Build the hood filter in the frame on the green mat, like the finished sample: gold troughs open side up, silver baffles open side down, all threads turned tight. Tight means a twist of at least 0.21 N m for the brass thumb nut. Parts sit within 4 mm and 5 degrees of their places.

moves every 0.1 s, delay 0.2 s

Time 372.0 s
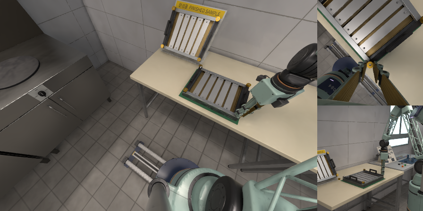C559 R617639320500600500600500500025e589447279

R500499501501540500500
R501499501500540500500
R501499502500540500500
R501499501501540500500
R501499501501540499500
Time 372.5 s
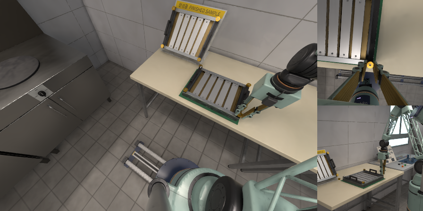C559 R617639320500600499573500431025e589447279

R501499501500540500500
R501499501500540500500
R501499501500540500500
R501499501500540499500
R501499501500540500500
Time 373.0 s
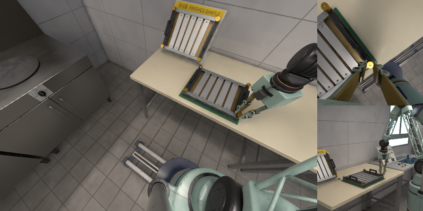C559 R617639320500600500506500400025e589447279

R501499501500540500500
R501499501500540499500
R501499501500540499500
R501499500501540500500
R501499500501540500500
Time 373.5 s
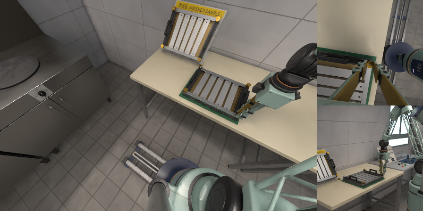C559 R617639321501600499436500423025e589448279

R501499500500541499500
R501499500499542499500
R500499500501541500500
R500499500501541500500
R500499500500540500500
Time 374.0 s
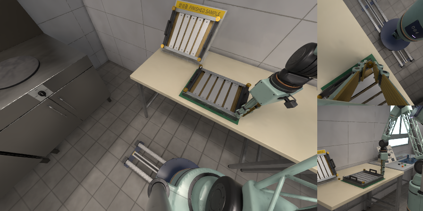C559 R617639321500600500401500490025e589448279

R500499500500526500500
R500499500
R500499500500501500500
hold
hold
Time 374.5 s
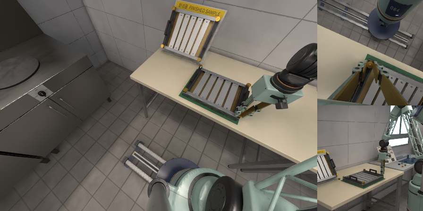C559 R617639321500600500404500528025e589448279

hold
hold
R500498500
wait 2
R500498500500500500510
R500498500500500500509
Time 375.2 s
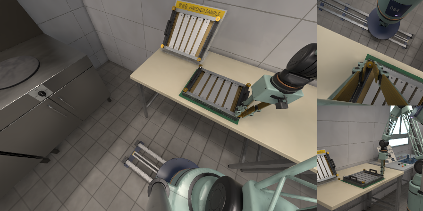C559 R617639321500600500404500528025e589448279

hold
hold
R500501500500497500500
R500502500500489500500
R500502500500479500500
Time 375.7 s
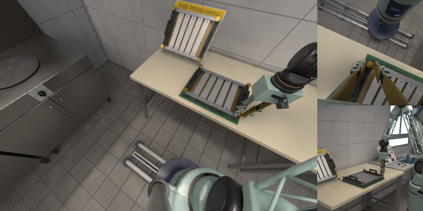C559 R617639321500600500404500528035e589447279

R500501500500469500500
R500500500500462500500
R500500500500460500500
R500500500500460500500
R500500500500460500500
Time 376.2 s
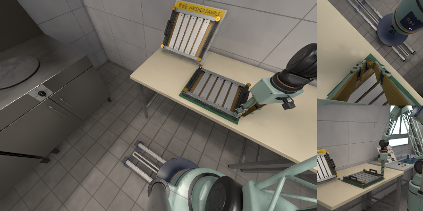C559 R617639321500600500403500476035e589448279

R500500500500460500500
R500500500500460500500
R500500500500460500500
R500500500500460500500
R500500500500460500500
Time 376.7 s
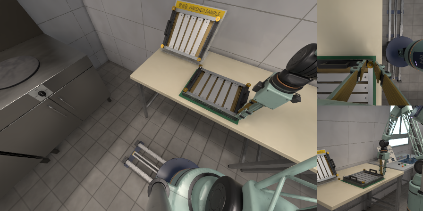C559 R617639321500600500447500415035e589448279

R500500500500460500500
R500500500500460500500
R500500500500460500500
R500500500500460500500
R500500500500460500500
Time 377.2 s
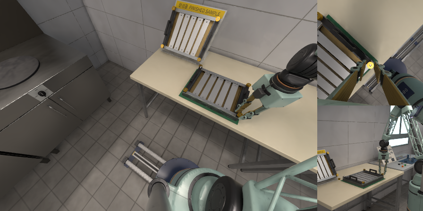C559 R617639321500600500520500402035e589448279

R500500500500460500500
R500500500500460500500
R500500500500460500500
R500500500500460499500
R500500500500460499500
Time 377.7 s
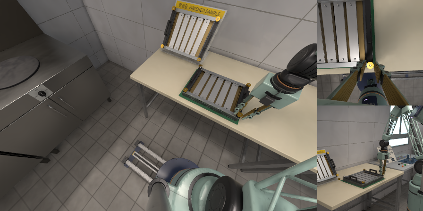C559 R617639321500600500582500443035e589448279

R500499500500460500500
R500500500500461500500
R500500500500461500500
R500500500500460500500
R500500500500460500500
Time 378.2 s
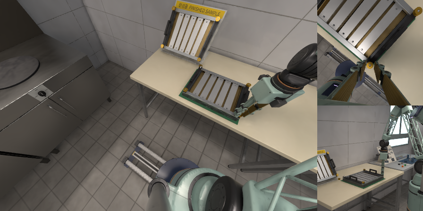C559 R617639321500600500599500515035e589447279

R500500500500460500500
R500500500500460500500
R500500500500460500500
R500500500500460500500
R500500500500460500500
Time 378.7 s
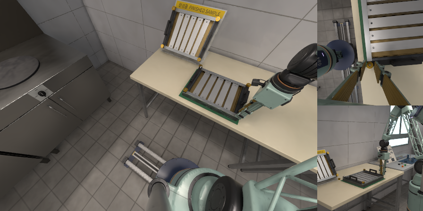C559 R617639321499600500561500579035e589448279

R500500500500460500500
R500500500500460500500
R500500500500460500500
R500500500500460500500
R500500500500466500500
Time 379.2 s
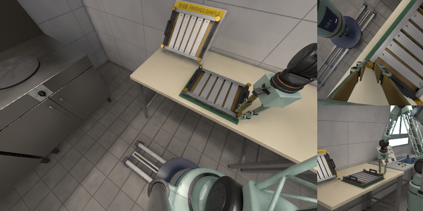C559 R617639321499600500489500599035e590448279

R500500500500482500500
hold
hold
R500500500500500500482
hold
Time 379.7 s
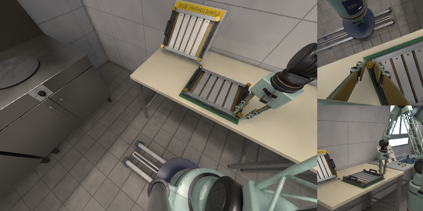C559 R617639321499600500452500588035e589448279

hold
hold
hold
hold
R500500501500507500500
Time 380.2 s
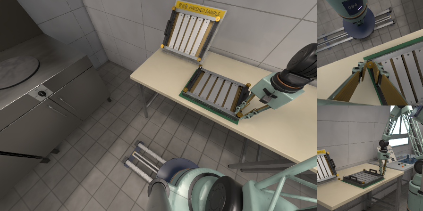C559 R617639321499600499452500587025e589448279

R500500501500523500500
R500500501501537500500
R500500501500542500500
R500500501500542500500
R500500501500541500500
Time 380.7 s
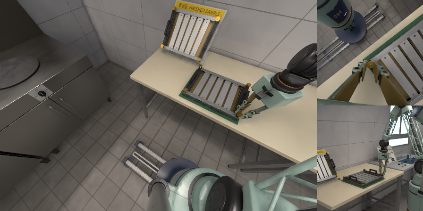C559 R617639321499600500496500600025e590448279

R500500501500541500500
R500500501500541500500
R500500501501540499500
R500499501500540500500
R500499501500540500500
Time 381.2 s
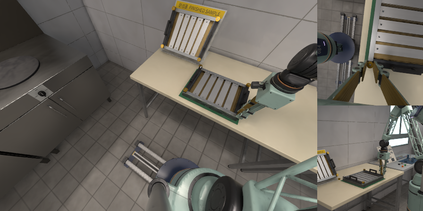C559 R617639320500600500566500575025e589448279

R500499501501541500500
R500499501501540500500
R500499501500540500500
R500499501500541500500
R500499501501541500500
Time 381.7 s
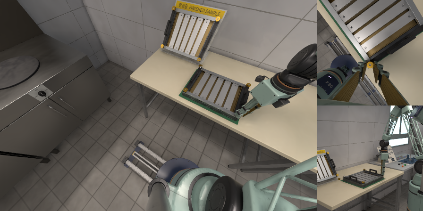C559 R617639320500600500600500509025e589448279

R500499501501540500500
R500499501500540500500
R501499501500540500500
R501499501501540500500
R500499501501540500500
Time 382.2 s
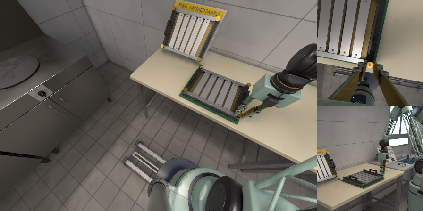C559 R617639320500600500579500438025e589448279

R500499501500540500500
R501499501500541500500
R501499501500541500500
R501499501500540500500
R501499501500540499500
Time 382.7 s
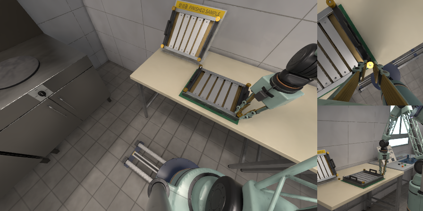C559 R617639321500600500515500401025e589448279

R501499501500540499500
R501499501501540500500
R501499501501541500500
R501499501500541500500
R501499500500540499500
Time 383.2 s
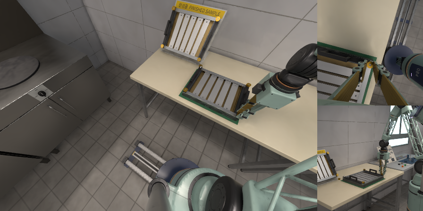C559 R617639321499600500443500418025e589448279

R501499500501540500500
R500499500501541500500
R500499501499542499500
R500499500499542499500
R500499500501541500500
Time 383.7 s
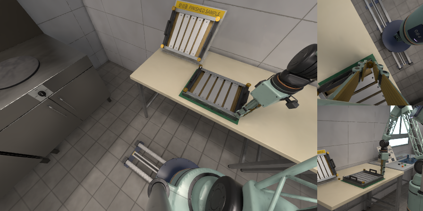C559 R617639321501600499402500481025e589448280

R500499500502535501500
R500499500500519500500
hold
hold
R500499500500499500510
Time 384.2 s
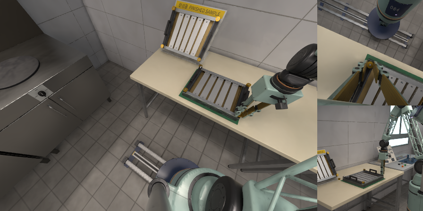C559 R617639321500600499404500529025e589448279

R500499500500500500509
hold
hold
R500500500500498500500
R500500500500485500500
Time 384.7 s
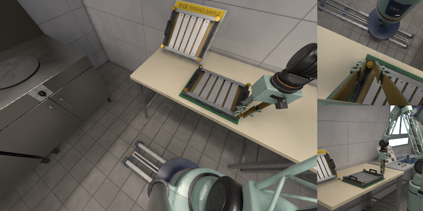C559 R617639321500600499404500529035e589448279

R500500500500469500500
R500500500500461500500
R500500500500459500500
R500500500500459500500
R500500500500459500500
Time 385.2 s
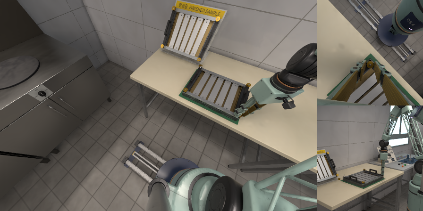C559 R617639321500600500403500475035e589448279

R500500500500460500500
R500500500500460500500
R500500500500460500500
R500500500500461500500
R500500500500461500500
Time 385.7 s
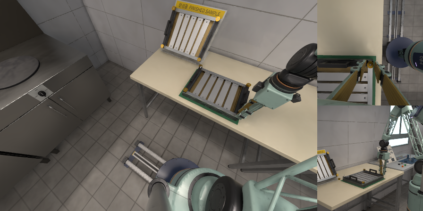C559 R617639321500600500448500415035e589447279

R500500500500460500500
R500500500500460500500
R500500500500461500500
R500500500500461500500
R500500500500460500500
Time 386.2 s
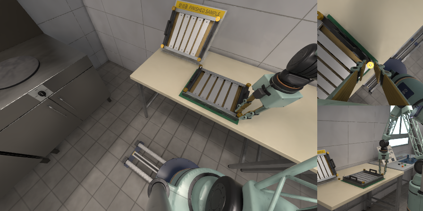C559 R617639321500600500520500402035e589447279

R500500500500460500500
R500500500500461500500
R500500500500461500500
R500500500500460499500
R500500500500460499500
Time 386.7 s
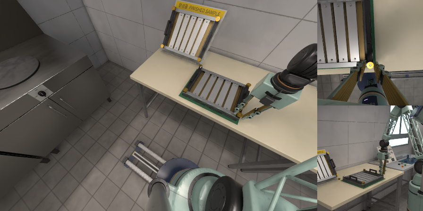C559 R617639321500600501582501442035e589447279

R500500500500461500500
R500500500500461500500
R500500500500460500500
R500500500500460500500
R501500500500461500500
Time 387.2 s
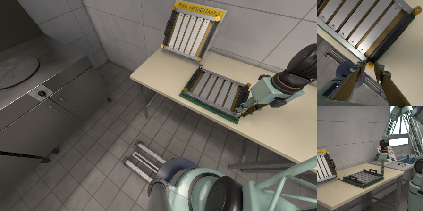C559 R617639321500600501599500515035e589447279

R500500500500461500500
R500500500500460500500
R500500500500460500500
R500500500500461499500
R500500500500461499500
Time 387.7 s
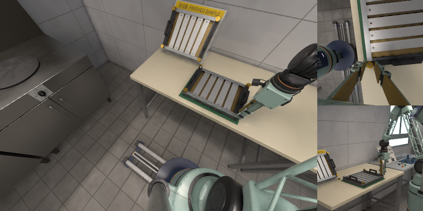C559 R617639321499600500562500579035e590448279

R499500500500460500500
R500500500500459500500
R500500500500459500500
R500500500500459500500
R500500500500460500500
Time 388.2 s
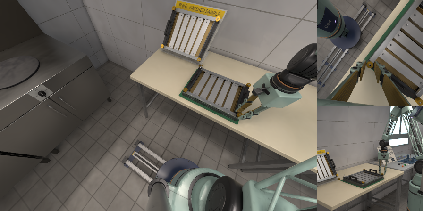C559 R617639321500600500490500600035e589448279

R500500500500473500500
R500500500500490500500
hold
R500500500500500500482
hold
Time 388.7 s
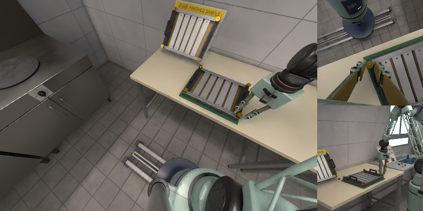C559 R617639321500600500452500588035e589448279

hold
hold
R500500500500502500500
R500500500500515500500
R500500500500531500500
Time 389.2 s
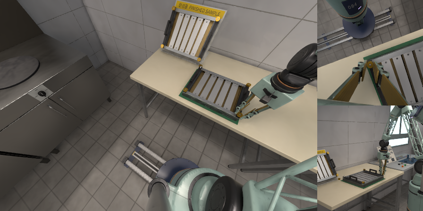C559 R617639321500600500453500588025e589448279

R500500501500539500500
R500500501500541500500
R500500501500541500500
R500500501500541500500
R500500501500540500500
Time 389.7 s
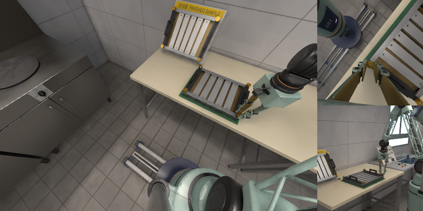C559 R617639321500600500520500598025e590448279

R500500501500539500500
R500500501500540500500
R500499501500540500500
R500499501500539500500
R500499501500539500500
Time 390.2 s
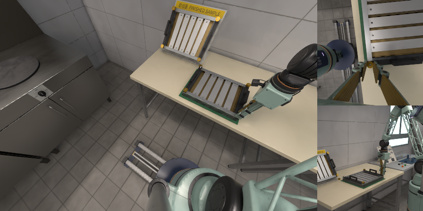C559 R617639320500600500582500557025e589448279

R500499501500540500500
R500499501500540500500
R500499501500540500500
R500499501500540500500
R500499501500539500500
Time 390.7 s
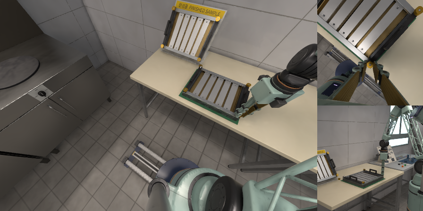C559 R617639320500600500599500486025e589448279

R500499501500539500500
R501499501500540500500
R501499501500540500500
R501499501500540500500
R501499501500539500500
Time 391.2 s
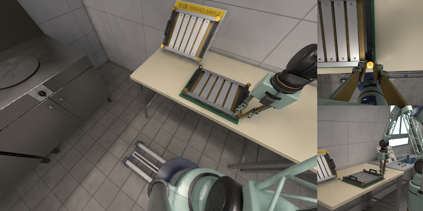C559 R617639320500600500562500422025e589448279

R501499501500539500500
R501499501500540499500
R501499501500540499500
R501499501500540500500
R501499501501540500500
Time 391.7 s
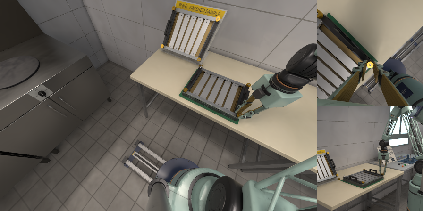C559 R617639321501600499492499400025e589448280

R501499500501539500500
R501499500500539499500
R501499500500540500500
R500499500500540500500
R501499500500540500500
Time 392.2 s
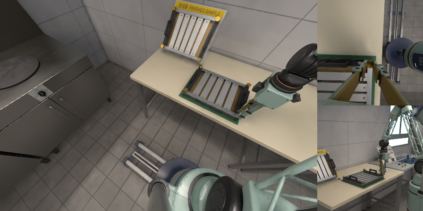C559 R617639321500600500426500433025e589448279

R500499500500541500500
R500499500500541500500
R500499500500541500500
R500499500500540500500
R500499500500527500500
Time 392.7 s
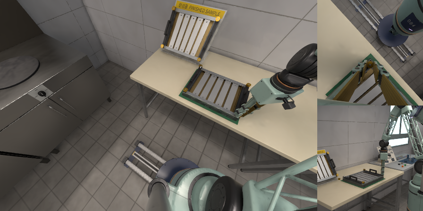C559 R617639321500600500400500504025e590448279

R500499500500511500500
hold
hold
R500499500500500500510
R500499500500500500509
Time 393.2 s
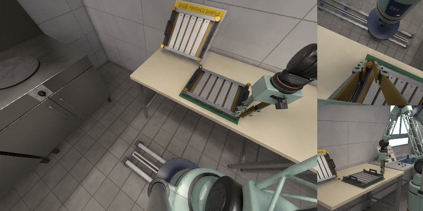C559 R617639321500600500404500528025e590448279

hold
hold
R500500500500499500500
R500501500500493500500
R500502500500486500500
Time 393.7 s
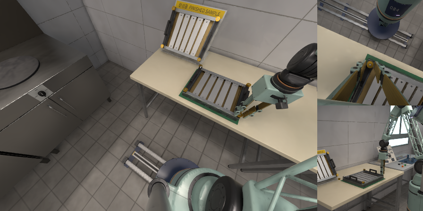C559 R617639321500600500404500528035e589448279

R500502500500475500500
R500500500500464500500
R500500500500459500500
R500500500500460500500
R500500500500460500500
